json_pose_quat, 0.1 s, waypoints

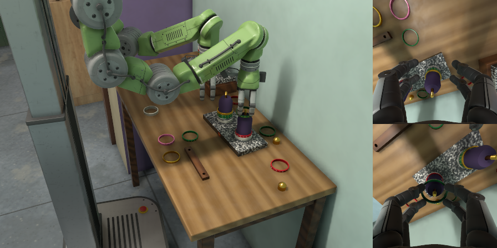R 515 -136 947, 0 0 -100, 35 94 0, 37, tips 19 -26 146, 18 27 146, -18 25 145, -18 -27 146. L 420 11 941, 0 0 -100, 24 97 0, 66, tips 18 41 146, 18 -41 147, -18 -41 146, -18 41 147. Base. Camera 108 -1111 1617, 17 80 -58, 98 -22 -2
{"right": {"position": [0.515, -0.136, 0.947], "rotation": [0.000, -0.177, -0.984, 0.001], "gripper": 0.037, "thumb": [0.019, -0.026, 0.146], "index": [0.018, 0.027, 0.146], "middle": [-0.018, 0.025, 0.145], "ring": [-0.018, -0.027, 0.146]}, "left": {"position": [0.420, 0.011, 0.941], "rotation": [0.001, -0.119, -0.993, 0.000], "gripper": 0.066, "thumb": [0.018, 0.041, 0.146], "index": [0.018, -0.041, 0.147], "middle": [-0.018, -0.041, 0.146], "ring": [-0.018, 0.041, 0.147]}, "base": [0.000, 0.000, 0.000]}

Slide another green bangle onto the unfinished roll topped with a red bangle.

{"right": {"position": [0.519, -0.136, 0.905], "rotation": [0.003, -0.177, -0.984, 0.000], "gripper": 0.021, "thumb": [0.018, -0.014, 0.142], "index": [0.018, 0.008, 0.140], "middle": [-0.018, 0.007, 0.139], "ring": [-0.018, -0.007, 0.140]}, "left": {"position": [0.421, 0.012, 0.940], "rotation": [0.000, -0.119, -0.993, 0.000], "index": [0.018, -0.042, 0.147]}}
